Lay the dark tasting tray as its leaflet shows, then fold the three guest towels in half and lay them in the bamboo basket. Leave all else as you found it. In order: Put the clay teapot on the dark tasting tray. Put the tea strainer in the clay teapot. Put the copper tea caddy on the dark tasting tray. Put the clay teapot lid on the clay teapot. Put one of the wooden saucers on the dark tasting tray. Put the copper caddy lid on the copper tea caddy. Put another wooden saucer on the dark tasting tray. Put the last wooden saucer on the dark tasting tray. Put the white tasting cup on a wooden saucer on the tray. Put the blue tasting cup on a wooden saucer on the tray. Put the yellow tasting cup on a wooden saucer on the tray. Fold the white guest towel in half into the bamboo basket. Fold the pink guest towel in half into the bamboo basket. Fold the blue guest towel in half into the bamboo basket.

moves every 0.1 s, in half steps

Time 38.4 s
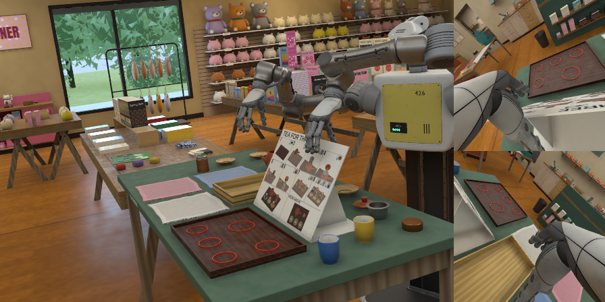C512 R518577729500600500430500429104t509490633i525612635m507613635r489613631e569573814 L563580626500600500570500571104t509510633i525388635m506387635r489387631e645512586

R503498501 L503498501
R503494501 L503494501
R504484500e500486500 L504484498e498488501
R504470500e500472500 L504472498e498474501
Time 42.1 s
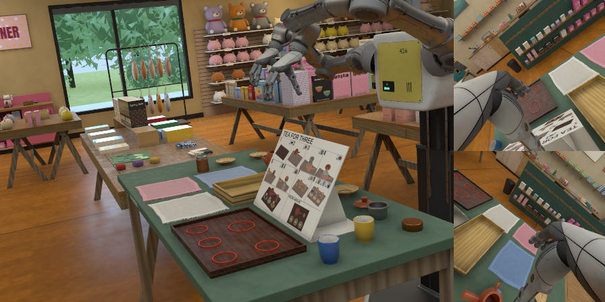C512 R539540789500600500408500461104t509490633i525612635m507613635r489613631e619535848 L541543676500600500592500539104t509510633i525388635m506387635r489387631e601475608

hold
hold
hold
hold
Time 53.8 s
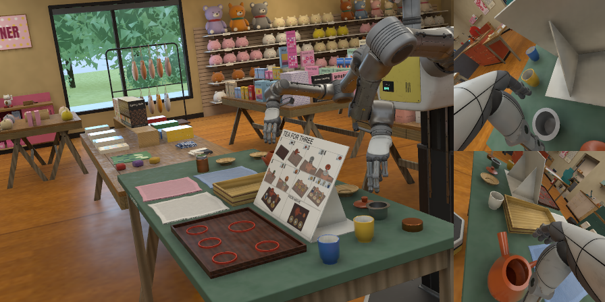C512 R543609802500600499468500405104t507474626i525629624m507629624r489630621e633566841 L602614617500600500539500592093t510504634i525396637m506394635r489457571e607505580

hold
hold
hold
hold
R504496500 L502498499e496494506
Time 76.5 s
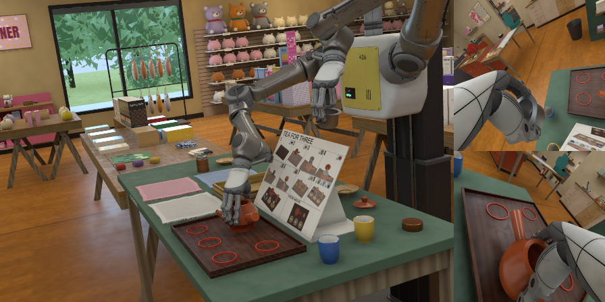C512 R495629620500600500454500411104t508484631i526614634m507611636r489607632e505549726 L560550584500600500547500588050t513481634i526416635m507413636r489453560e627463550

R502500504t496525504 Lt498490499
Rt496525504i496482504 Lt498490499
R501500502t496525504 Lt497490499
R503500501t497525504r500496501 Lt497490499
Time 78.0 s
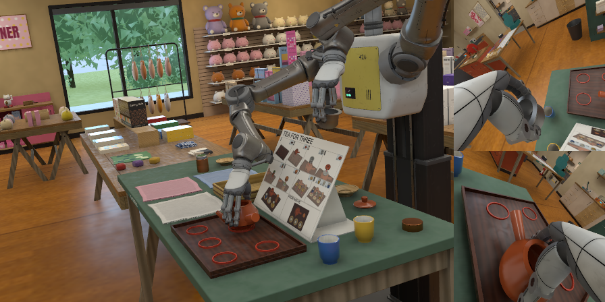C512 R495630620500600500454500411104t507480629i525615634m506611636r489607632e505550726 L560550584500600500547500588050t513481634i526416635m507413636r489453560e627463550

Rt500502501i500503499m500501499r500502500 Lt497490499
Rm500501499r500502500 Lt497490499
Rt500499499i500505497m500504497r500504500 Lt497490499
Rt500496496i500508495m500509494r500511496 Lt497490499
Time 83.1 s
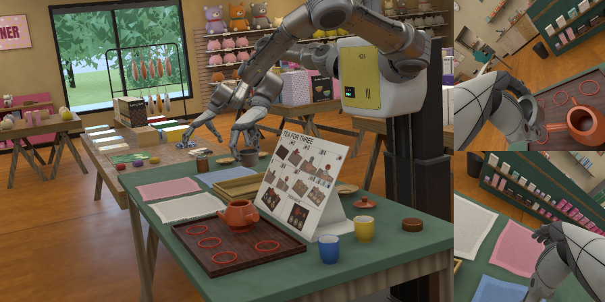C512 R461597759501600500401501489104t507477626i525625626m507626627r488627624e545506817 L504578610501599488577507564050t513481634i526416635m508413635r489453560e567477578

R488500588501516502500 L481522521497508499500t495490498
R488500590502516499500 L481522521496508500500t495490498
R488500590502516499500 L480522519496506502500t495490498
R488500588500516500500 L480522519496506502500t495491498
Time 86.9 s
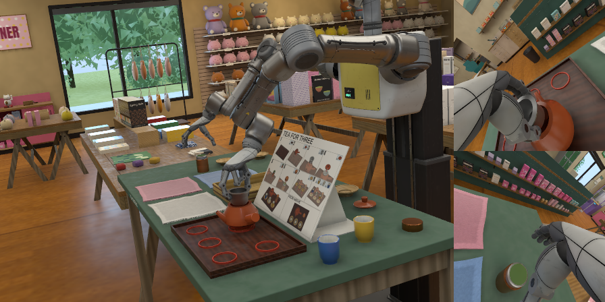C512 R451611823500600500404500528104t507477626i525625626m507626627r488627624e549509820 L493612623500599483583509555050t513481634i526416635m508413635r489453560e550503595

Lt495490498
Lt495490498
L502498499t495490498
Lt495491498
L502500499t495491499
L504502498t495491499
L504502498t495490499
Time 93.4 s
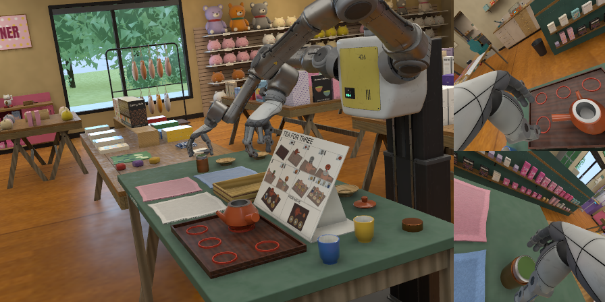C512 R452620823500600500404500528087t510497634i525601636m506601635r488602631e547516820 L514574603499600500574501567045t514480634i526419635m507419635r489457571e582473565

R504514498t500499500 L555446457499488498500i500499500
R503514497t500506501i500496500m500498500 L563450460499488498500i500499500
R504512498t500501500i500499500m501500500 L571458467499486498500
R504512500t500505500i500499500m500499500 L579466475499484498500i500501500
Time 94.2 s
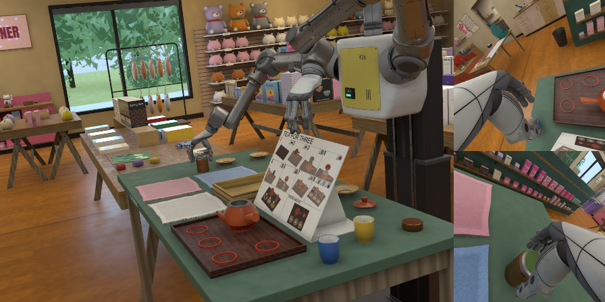C512 R452628823500600500404500528079t511504635i525599636m507600635r488602631e545521819 L545557591499600500557501582044t514480634i526419635m507419635r489457572e610463555

R504508498 L568484491499486498500e537492491
R504504498 L545490494499490498500
R502502499 L522496495
L507498497
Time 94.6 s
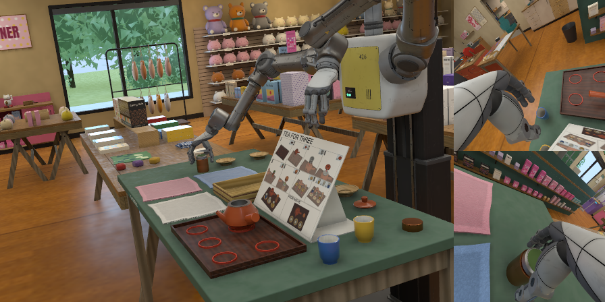C512 R452629823500600500404500528083t511502634i525601636m507601635r488602631e545523819 L555555590499600500551501586044t514480634i526419635m507419635r489457572e616462553

hold
hold
hold
hold
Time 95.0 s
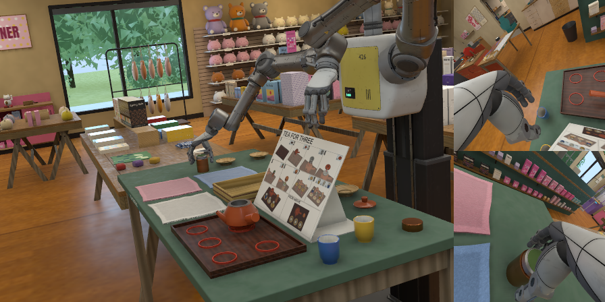C512 R452630823500600500404500528083t511501634i525601636m507601635r488602631e545523819 L555555590500600499551501586044t514480634i526419635m507419635r489457572e616462553

R504496498
R504496498
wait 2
Rt501504500i500498500m500497500r500495500
Rt501505500i500496500m500495500r500494500
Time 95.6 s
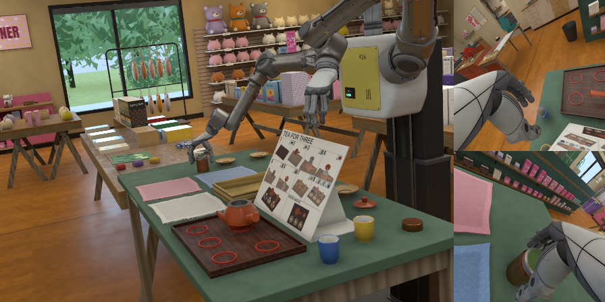C512 R452629823500600500404500528080t511503634i525600636m507599635r489599631e545523819 L555555590500600499551501586044t514480634i526419635m507419635r489457572e616462553

Rt501505500r500494500
Rt501505500i500496500m500495500r500494500
Rt501505500i500496500m500495500r500494500
Rt501505500i500496500m500495500r500494500
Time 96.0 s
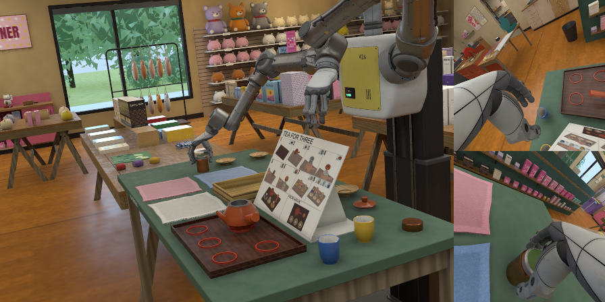C512 R452629823500600500404500528069t512509634i525595636m507594635r489592631e545523819 L555555590500600499551501586044t514480634i526419635m507419635r489457572e616462553

Rt501505500i500496500m500495500r500495500
Rt501505500i500496500m500495500r500495500
Rt501504500i500496500m500495500r500495500
Rt501504501i500496500m500495500r500495500
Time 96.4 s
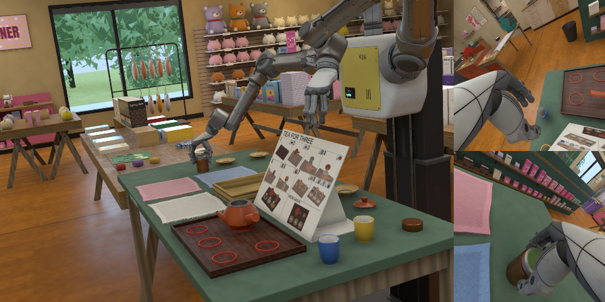C512 R452629823500600500404500528058t513515634i525589636m507587635r489585631e545523819 L555555590500600499551501586044t514480634i526419635m507419635r489457572e616462553

Rt501504501i500495500m500495500r500495500
Rt500499500i500495500m500499500r500496500
Ri500495500r500496500
Ri500495500r500496500
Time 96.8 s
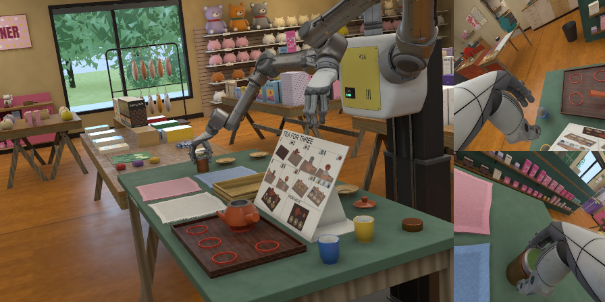C512 R452629823500600500404500528055t513514634i525584636m507586636r489580631e545523819 L555555590500600499551501586044t514480634i526419635m507419635r489457572e616462553

Ri500495500r500496500
Rt500506500i500498500m500498500r500500501
Rt501514499i500494499m500496499
Rt501521497i499490498m500494499r500502500
Rt501521497i499489498
Rt501521496i499487497m500492498r500499500
R502496499t501521496r500498500
Rt501521497i499487498
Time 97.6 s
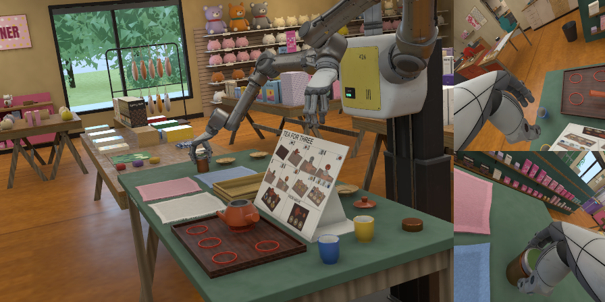C512 R452629823500600500404500528051t513516634i525582635m507585635r489578631e545523819 L555555590500600499551501586044t514480634i526419635m507419635r489457572e616462553

Rt501521497
R504486500t501521497
R504468500t501521497
R504448498t501521497
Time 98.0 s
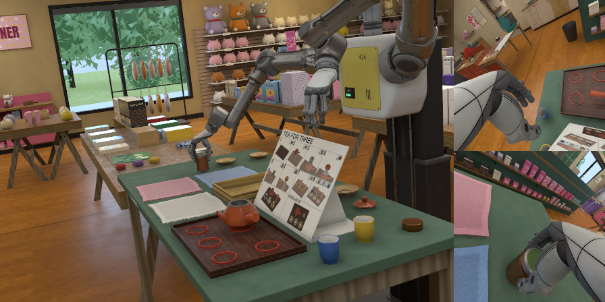C512 R452625823500600500404500528051t513516634i526582636m507585635r489578631e546521819 L555555590500600499551501586044t514480634i526419635m507419635r489457572e616462553

R504430498t501521497
R505424496t501521497
R504422494500498500500t501521497
R505426481500496500500t501521496
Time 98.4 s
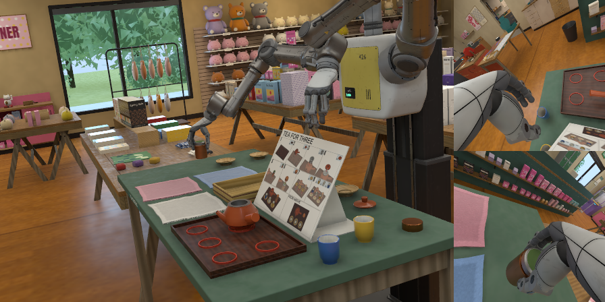C512 R452610822500600500404500527051t513516634i526582636m507585635r489578631e549510821 L555555590500600499551501586044t514480634i526419635m507419635r489457572e616462553

R507434466500492500500t501521496
R509450450500488500500t501521496
R510466437500486500500t501521497
R511482428499484498500t501521497
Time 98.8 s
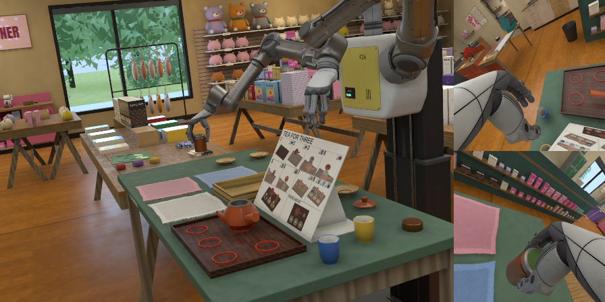C512 R454601811500600501402500519051t513516634i526582636m507585635r489578631e553503821 L555555590500600499551501586044t514480634i526419635m507419635r489457572e616462553

R512488425500482500500t501521497
R511492424500482500500t501521496
R512492425500482500500t501521496
R512492425500482500500t501521496
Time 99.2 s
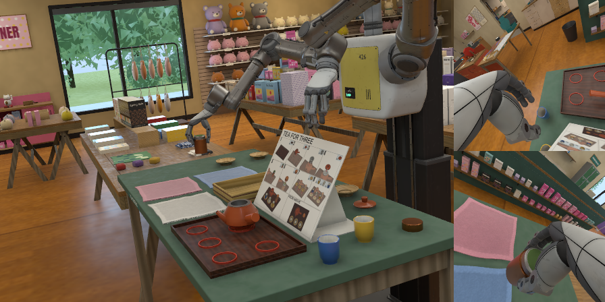C512 R455600795500600501400500505051t513517634i526582636m507585635r489578631e552503821 L555555590500600499551501586044t514480634i526419635m507419635r489457572e616462553

R514492426499482498500t501521496
R513492425497482499500t501521496e483502490
R511492424498482501500t501521497
R511492424500482500500t501521497
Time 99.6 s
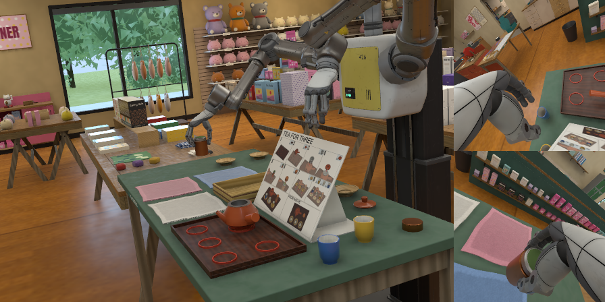C512 R457599779500600501400500492051t513516634i526582636m507585635r489578631e550503820 L555555590500600499551501586044t514480634i526419635m507419635r489457572e616462553

R512494427500484500500t501521497
R512492425500484500500t501521496
R512492425500482500500t501521496
R512492425498482501500t501521496
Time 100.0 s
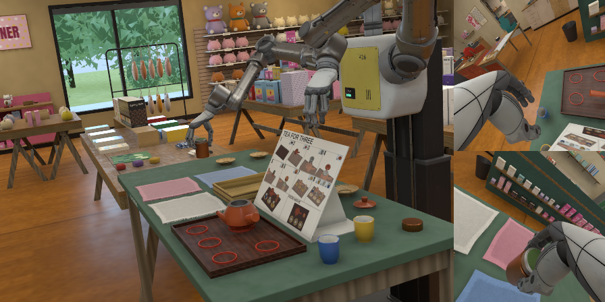C512 R459598763500600501402500479051t513517634i526582636m507585635r489578631e546505818 L555555590500600499551501586044t514480634i526419635m507419635r489457572e616462553

R512492425498482501500t501521496
R512492425500482500500t501521496
R512490425499482498500t501521496
R512490425500482500500t501521496e466510476
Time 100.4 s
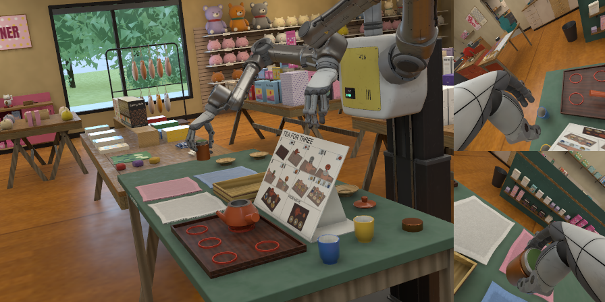C512 R461597747500600500406500466051t513517634i526582636m507585635r489578631e541508815 L555555590500600499551501586044t514480634i526419635m507419635r489457572e616462553

R513492425500484500500t501521496m500493499e465508474
R512492425500484500500t501521496
R512492425500482500500t501521497
R512490425498482501500t501521496
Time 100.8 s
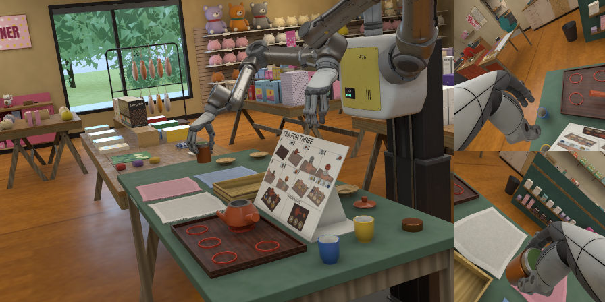C512 R463596731500600501411500455051t513517634i526582636m507585636r489578631e534510810 L555555590500600499551501586044t514480634i526419635m507419635r489457572e616462553

R512492427498482501500t501521496
R512492427500482500500t501521496
R513492425500484500500t501521496
R511492434500486500500t501521496
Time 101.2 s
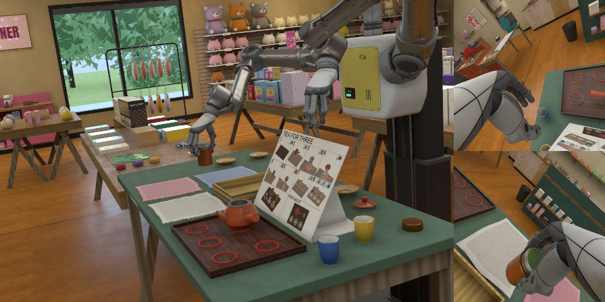C512 R465595715500600500417500444051t513517634i526582636m507585636r489578631e527513803 L555555590500600499551501586044t514480634i526419635m507419635r489457572e616462553

R508492453500488500500t501521496e476504473
R506494473t501521496e483496481
R504496489498498501500t501521496
Rt501521496
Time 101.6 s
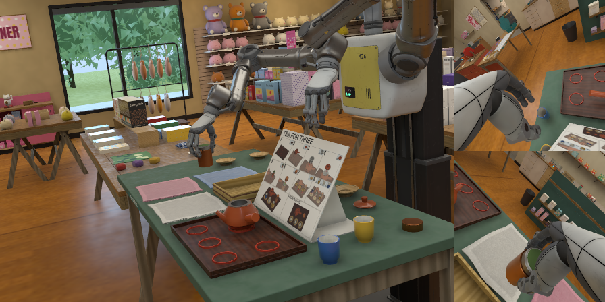C512 R465595710500600500420500440051t513517634i526582636m507585636r489578631e524513800 L555555590500600499551501586044t514480634i526419635m507419635r489457572e616461553

Rt501521496
Rt501521496
Rt501521496
Rt501521496
R502498499t501521496
Rt501521496
Rt501521496i498487497
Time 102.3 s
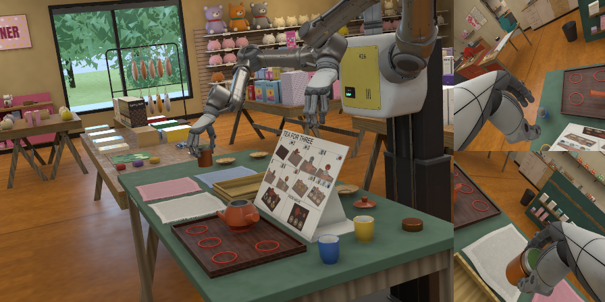C512 R465595710500600500420500440051t513517634i526582636m507585636r489578631e524513800 L555555590500600499551501586044t514480634i526419635m507419635r489457572e616462553

Rt501521496
Rt501521496
Rt501521497 B499500500
Rt501521497m500492499 B492500500
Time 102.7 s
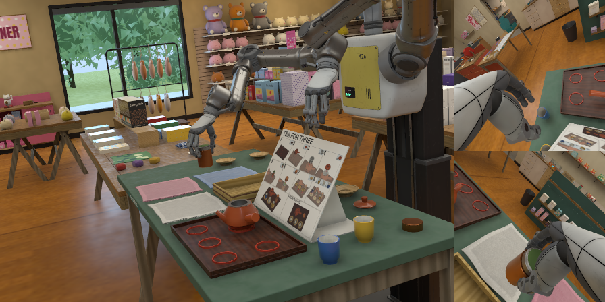C512 R465595710500600500420500440051t513517634i525582635m507585636r489578631e524513800 L555555590500600499551501586044t514480634i526419635m507419635r489457572e616462553

Rt501521496 B479500500
R508494503501500502500t501521496 L510496502500500500500 B465501500
Rt501521496 B454501500
Rt501521496m500492498 B445501500
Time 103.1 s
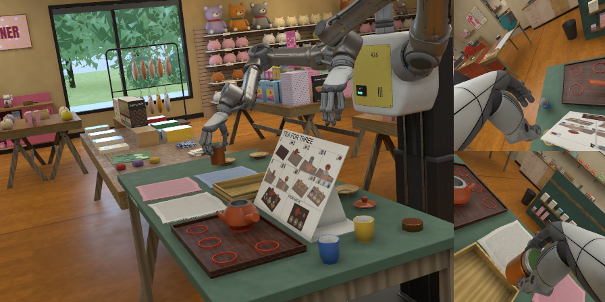C512 R480595716500600500420500440051t513517634i525582635m507585636r489578631e537513805 L571555596500600500551500586044t514480634i526419635m507419635r489457572e629461558

Rt501521496 B440501501
Rt501521496 B441502501
Rt501521496 B446502500
Rt501521496i498487498 B453501500
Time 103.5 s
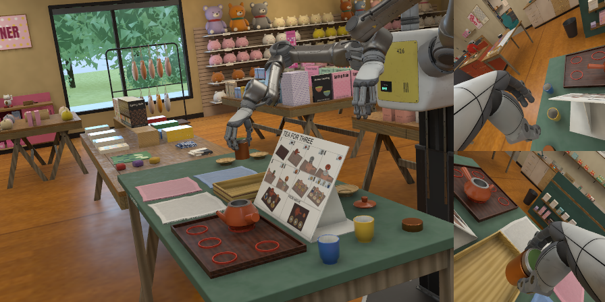C512 R504595725499600500420500440051t513516634i525582635m507585636r489578631e560513813 L595554604500600499551501586044t514480634i526419635m507419635r489457572e652462567

Rt501521496 B465500500
Rt501521496 B479500500
Rt501521496i499487498
Rt500521496
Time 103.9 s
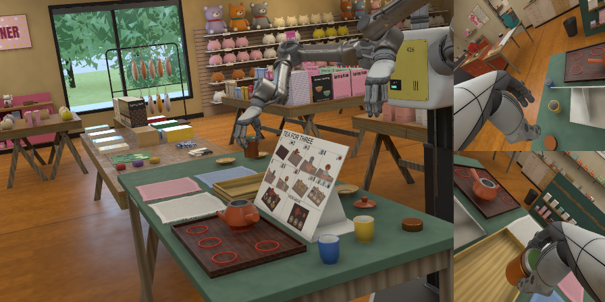C512 R511595727499600500420500440051t513516634i525582635m507585636r489578631e569513816 L601555607500600499551501586044t514480634i526419635m507419635r489457572e661462570

Rt500521496
Rt500521496
Rt500521496
Rt500521496
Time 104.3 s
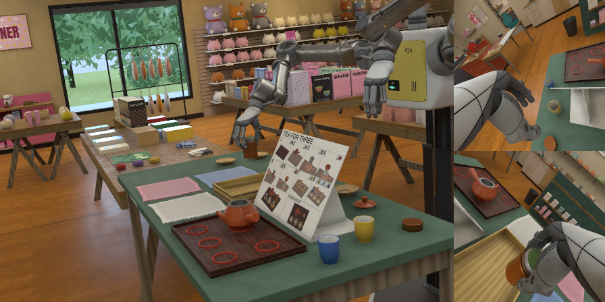C512 R510595727500600500420500440051t513516634i525582635m507585636r489578631e569513817 L601555607500600499551500586044t514480634i526419635m507419635r489457572e662462570

Rt500521496
Rt500521496
Rt500521496
Rt500521496 L502500499
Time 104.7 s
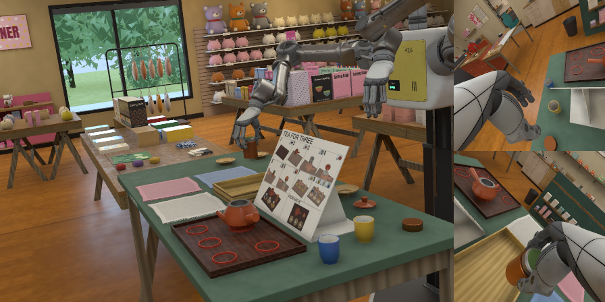C512 R510595727500600500420500440051t513516634i525582635m507585636r489578631e569513817 L601555606500600500551500586044t514480634i526419635m507419635r489457572e661462570

Rt500521496 L505504507
Rt500521496 L507520521500498500500
Rt500521496 L504538535500496500500
Rt500521496 L500554550500494500500
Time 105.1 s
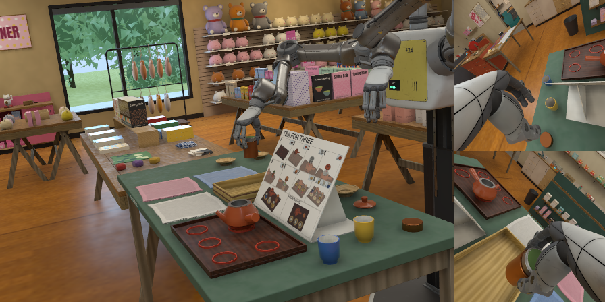C512 R510595727500600500420500440051t513516634i525582635m507585636r489578631e569513817 L601561612500600500549500587044t514480634i526419635m507419635r489457572e654462573

Rt500521496 L499564559500494500500
Rt500521496 L501568563500494500500
Rt500521496 L504568561501494502500e384540560
Rt500521496 L505568557501494502500e392548564
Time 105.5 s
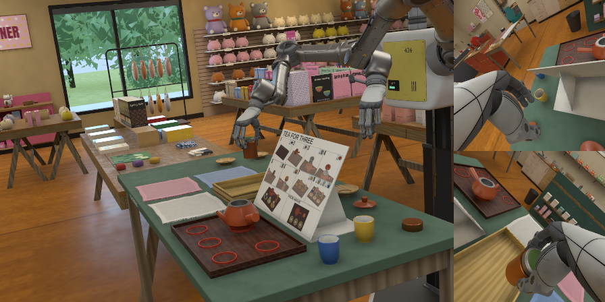C512 R510595727500600500420500440051t513516634i525582635m507585636r489578631e569513817 L601576625500600499544501590044t514480634i526419635m507419635r489457572e628468585

Rt500521496 L504572555500492500500
Rt500521496 L502576551500492500500
Rt500521496 L500578546500494500500
Rt500521496 L500578541503494501500
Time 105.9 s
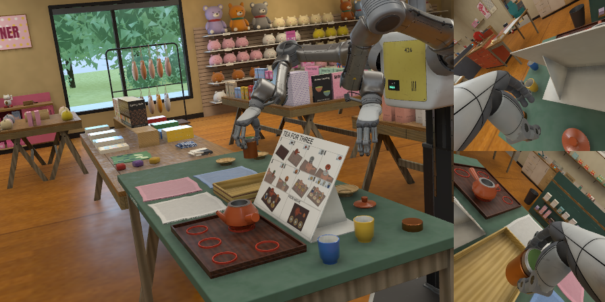C512 R510595727500600500420500440051t513516634i525582635m507585636r489578631e569513817 L601592636500600499539501592044t514480634i526419635m507419635r489457572e608484598

Rt500521496 L501580539501494502500
Rt500521496 L502582536501494502500
Rt500521496 L503584532e462582543
Rt500521496 L501586523500496500500
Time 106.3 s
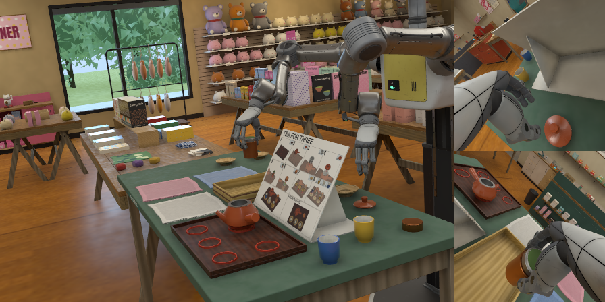C512 R510595727500600500420500440051t513516634i525582635m507585636r489578631e569513817 L600609643500600499536501593044t514480634i526419635m507419635r489457572e597502608

Rt500521496 L502578514
Rt500521496 L502556506
Rt500521496 L502534499
Rt500521496 L502514499
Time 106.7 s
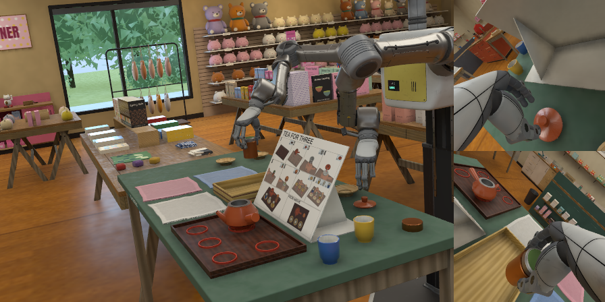C512 R510595727500600500420500440051t513516634i525582635m507585636r489578631e569513817 L600622645500600499535501594044t514480634i526419635m507419635r489457572e595514612

Rt500521496
Rt500521496
Rt500521496
Rt500521496 L504502498
Rt500521496 L504512498
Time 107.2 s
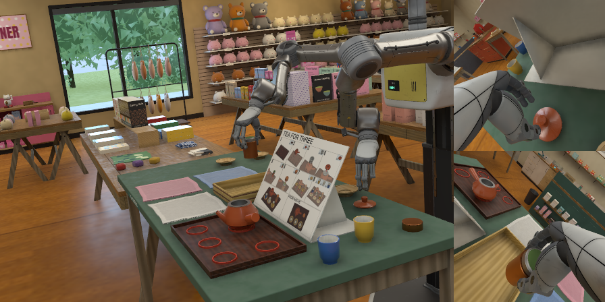C512 R510595727500600500420500440051t513516634i525582635m507585636r489578631e569513817 L600623645500600499535501594044t514480634i526419635m507419635r489457572e595515612

Rt500521496 L503522501
Rt500521496 L503530501
Rt500521496 L502534499
Rt500521496 L502536499
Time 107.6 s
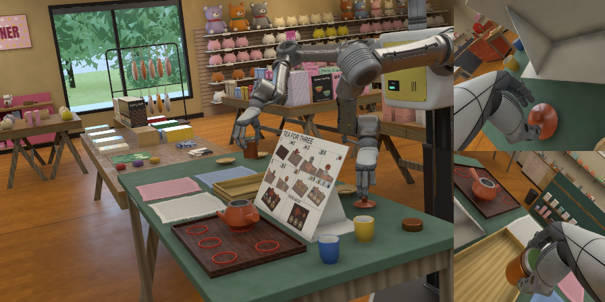C512 R510595727500600500420500440051t513516634i525582635m507585636r489578631e569513817 L600630645500600499535501594044t514480634i526419635m507419635r489457572e594521613

Rt500521496 L503532501
Rt500521496 L504524500
Rt500521496 L504514498
Rt500521496
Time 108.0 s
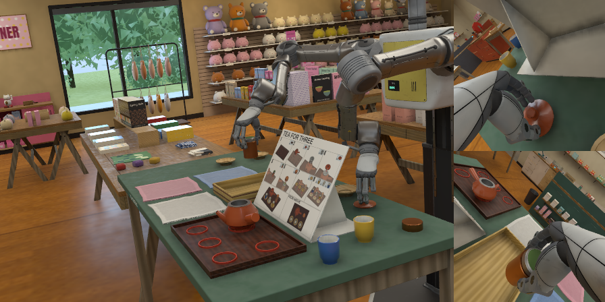C512 R510595727500600500420500440051t513516634i525582635m507585636r489578631e569513817 L600634645500600499535501594044t514480634i526419635m507419635r489457572e594525614

Rt500521496
Rt500521496
Rt500521496
Rt500521496 Lt500498500i500503500m500502500
Rt499521496 Lt501496500i500505500m500505500
Rt499521496 Li500505500
Rt499521496 Lt501496500i500505500m500505500
